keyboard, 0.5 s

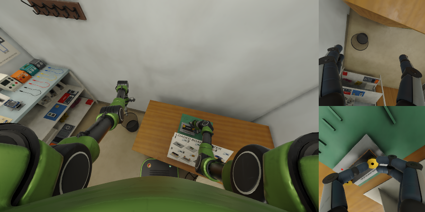R 331 1016 348, -1 100 0, 55 0 -83, 15, tips 0 -15 128, 12 17 131, -12 16 131. L -287 857 503, 0 100 0, -3 0 -100, 126, tips 0 75 145, 12 -74 147, -12 -74 147. Base. Camera 1062, 0 86 52, 100 0 0

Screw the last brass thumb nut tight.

R> w1 e1 z13 thumb 0 -7 0 index 0 8 1 middle 0 7 1
